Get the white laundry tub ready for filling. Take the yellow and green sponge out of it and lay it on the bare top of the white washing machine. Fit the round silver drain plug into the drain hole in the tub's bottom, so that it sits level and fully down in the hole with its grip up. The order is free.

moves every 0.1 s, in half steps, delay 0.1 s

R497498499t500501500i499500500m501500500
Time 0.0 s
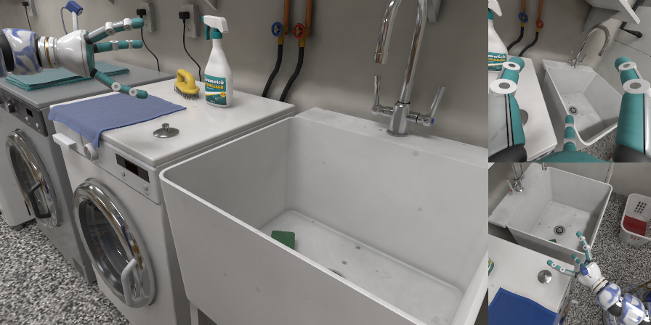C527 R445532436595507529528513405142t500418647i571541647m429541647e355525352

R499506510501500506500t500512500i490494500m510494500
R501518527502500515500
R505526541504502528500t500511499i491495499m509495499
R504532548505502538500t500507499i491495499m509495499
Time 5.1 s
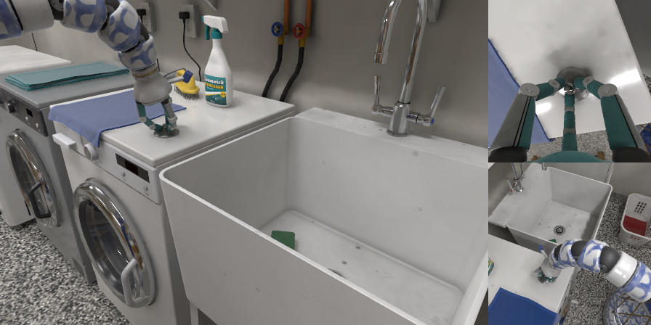C527 R449580461513594533479535409019t500483647i514508648m484509647e387510397

R499480498t500506498i493496497m507496497
R499462498
R499446498m507496497
R499442498t500504498
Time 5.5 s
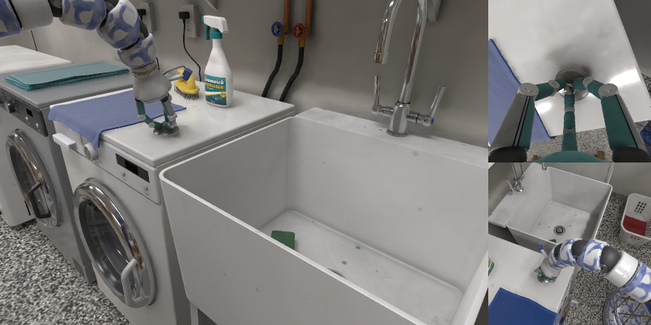C527 R449577461513593533479535409017t500484646i514508646m484509646e387508397

R496456497
hold
Rt500505498i492496496m509495496
Rt500506497
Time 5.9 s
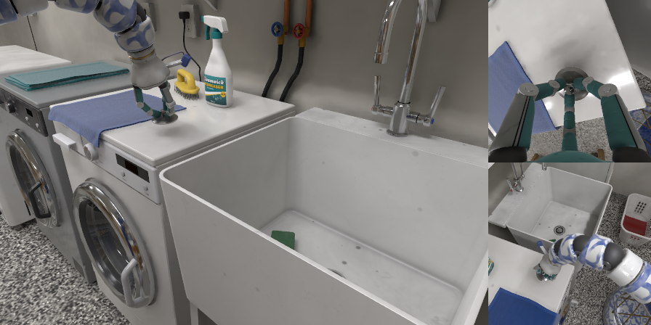C527 R449570461513593533479535409017t500484646i514508647m484509646e386505398

Ri491495495m510494495
hold
R511492499502500499500t500506498
R532484500504502495500
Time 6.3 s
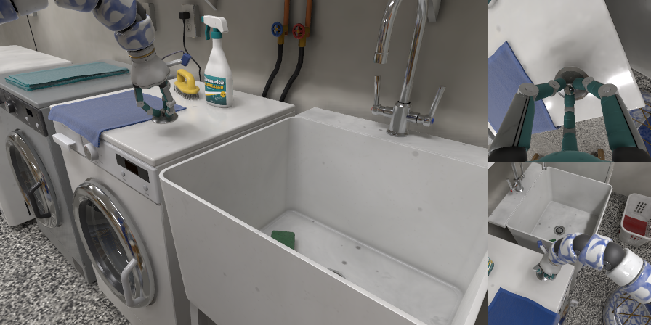C527 R449570461513594533479535409016t500485646i513508646m485508646e386505399

R564474499510506490500e528508496
R596464494520510482500e534514488
R616460485527512475500t500504499i494497498m507497497
R622462477533514472500t500504498i494497497m508496496
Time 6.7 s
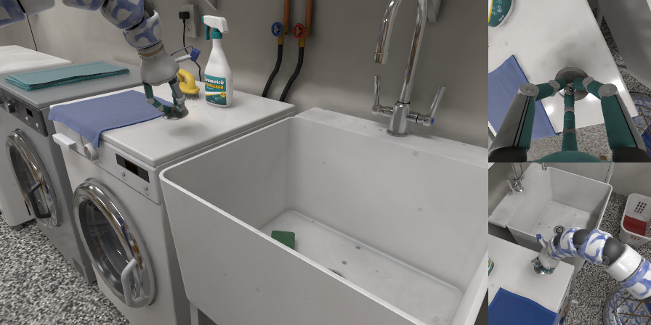C527 R458567462519591537479541411016t500484646i513508646m485508646e390506398

R624470463534518471500t500505498i493497497m509496496
R623480449535520473500t500506497i491496495m510495495
R626486438535524476500
R626490429530524481500m510494495
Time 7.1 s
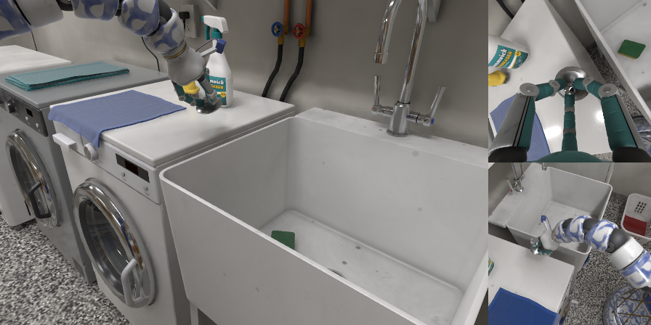C527 R480561457535579550479559422017t500484646i513508647m485509646e395509393

R623494424524526489500
R623494422517526497500
R624494423509526509500
R626494422500524516500t500503499i494497498m508496497
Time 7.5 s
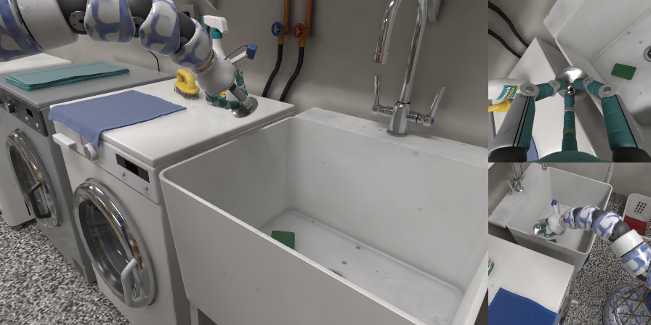C527 R501560446548568555473572436016t500485646i513508646m485508646e403515387

R624500423490524524500i494497497m508496496
R624506423482524529500t500505498i493496497m509496496
R618518424476522534500i491496495m510495495
R615530426471522535500t500506497i491495495
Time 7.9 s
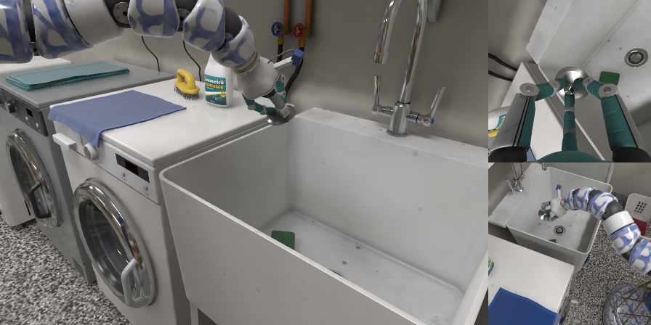C527 R522561433547575547457566438017t500484646i514508646m485509646e423513389

R602552429471518535500e661492488
R592572427471516530500i491496496
R576594432475514525500
R557614438
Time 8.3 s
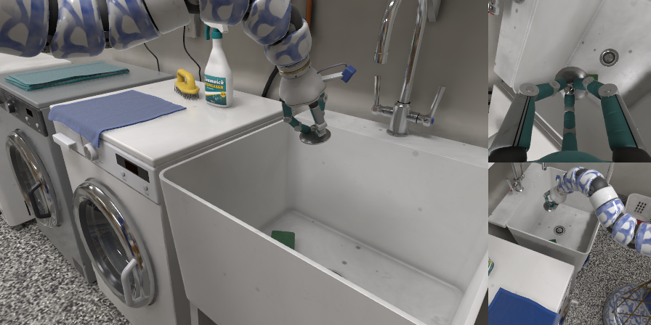C527 R540569422536589529439546435016t500485646i513508646m485509646e449511389

R539626451491506509500
R519636460497502504500
R502640471
R494636478
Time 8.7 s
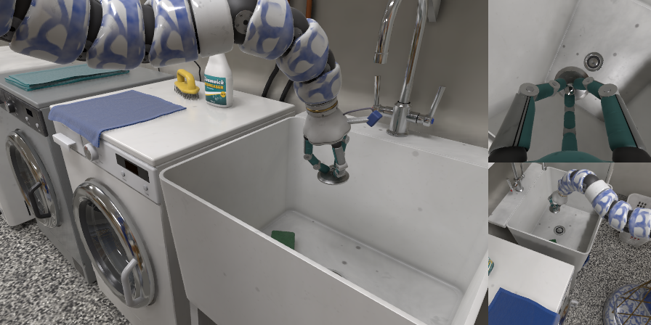C527 R548590413529593520433535435016t500485646i513508646m485509646e463516382

R491618484
R490592487
R492560493
Rm511495495
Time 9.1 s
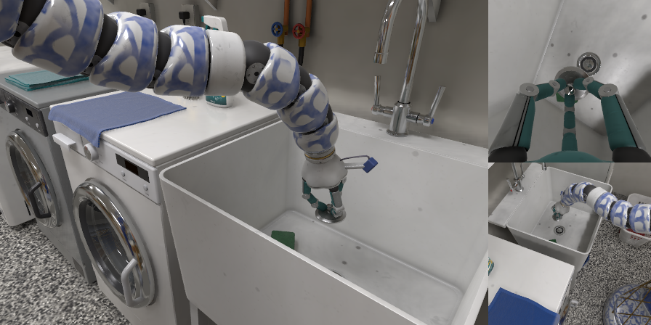C527 R548610409529594520433535435016t500485646i513508646m485509646e467524375

hold
Rt500503499i494497497m508496496
hold
hold
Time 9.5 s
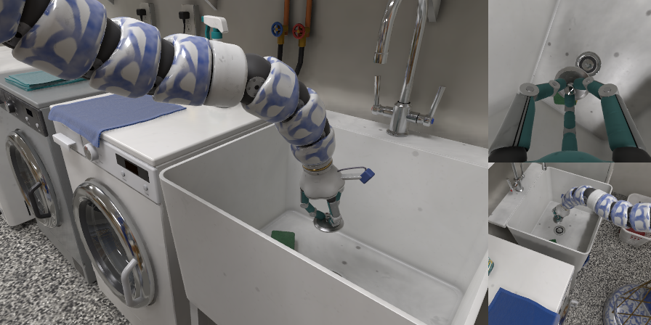C527 R548614409530593521433536435016t500485646i513508646m485509646e467525374

hold
hold
hold
R498498501
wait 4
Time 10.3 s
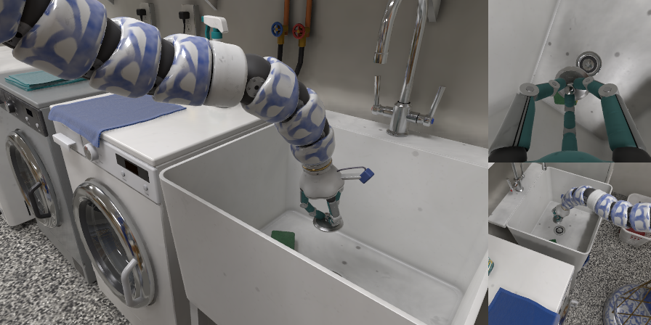C527 R548614409530593521433536435017t500484646i514508646m485509646e467525374

R500504500e505502502
R498520501e505516502
R497538499e507532501
R499556498e508548498
R500562496e509554495
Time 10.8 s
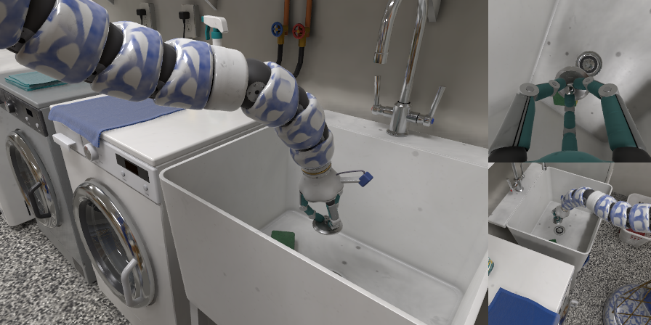C527 R547618410529593521433536435017t500484646i514508646m485509646e468527374

R499554498e505554497
R497552499e503552498
R497548499e502550499
R499544498e504546500
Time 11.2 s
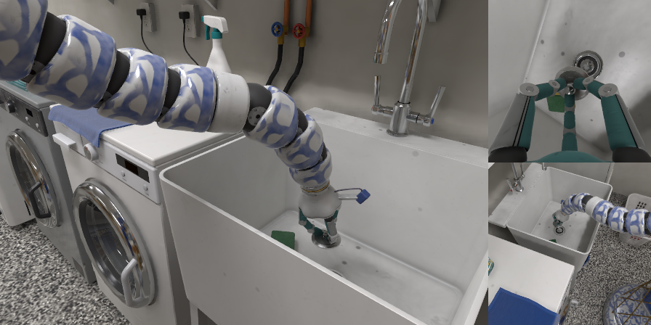C527 R548627409530593521433536435017t500484646i514508646m485509646e468536374

R499546498e503550501
R499544498e499552503
R497536499e497548504
hold
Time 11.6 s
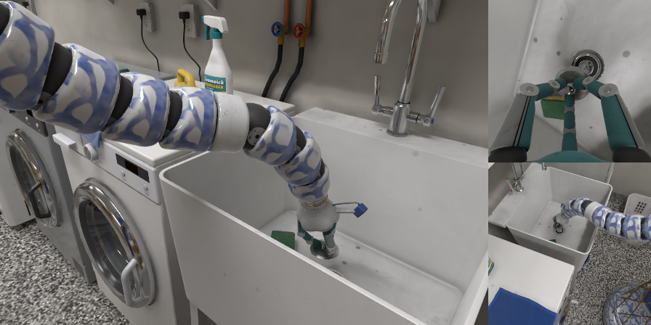C527 R547636409529593521433536435017t500484646i514508646m485509646e468545374

hold
hold
hold
R509516491
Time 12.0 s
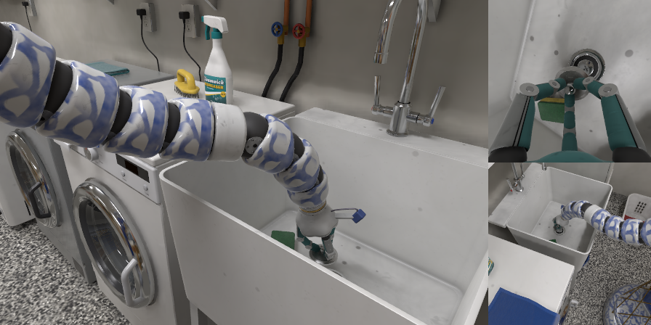C527 R547638409530593521433536435017t500484646i514508646m485509646e467548374

R515536482i494498498
R520558475e566498458
R518570474t500504498i493498497m509495495e575498453
R515564478t500505498i491497496m510495495e577490454
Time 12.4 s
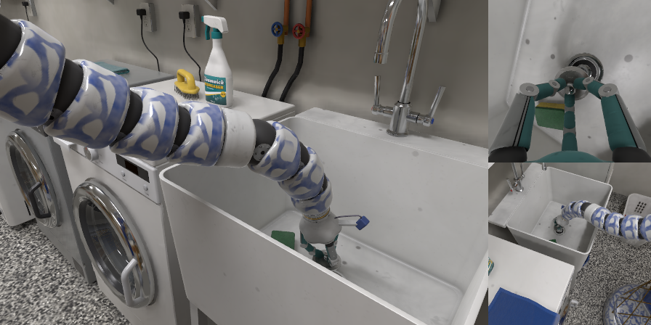C527 R550643408530593520433536435017t500484646i514508647m485509646e472549371

R511552482t500506497i490496495m511495494e576488464
R504538491m511495495e567484476
R501526493500500500500e557478484
R497516495t500505498e542482490
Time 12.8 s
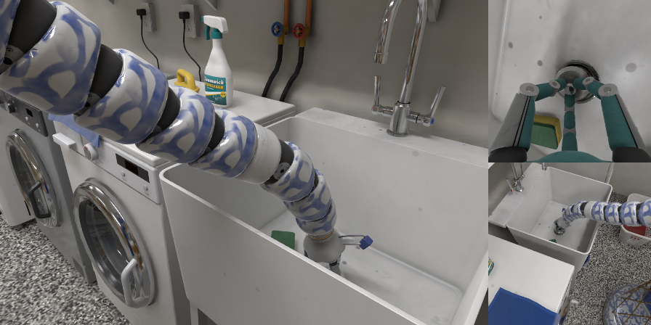C527 R552653405530593520433536435016t500485646i514508646m485509646e484547365

Rt500504499i492498497m509496496e529486495
Rt500503499i495498498m508497497
Rt500505498i494498498m510497496
Rt500506497i493497497m511496495
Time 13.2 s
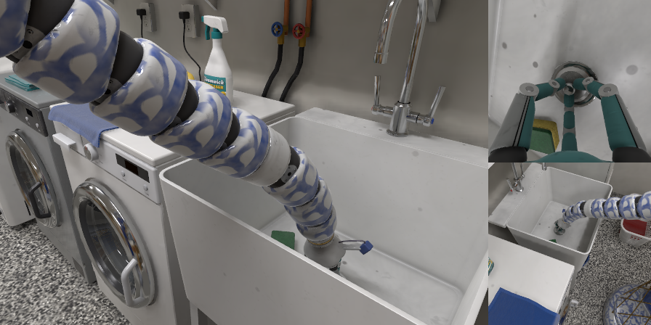C527 R552655404530593520433535435017t500483647i513508646m485508646e488545364

Rt500507497i492497497
Rt500503498i496498498m506498497
Rt500499500i499500500m500500501
Rt500497500i502501500m498501500
Rt500496500i504503500m496502500
Rt500494500i507504500m494504500
R497498499m493506501
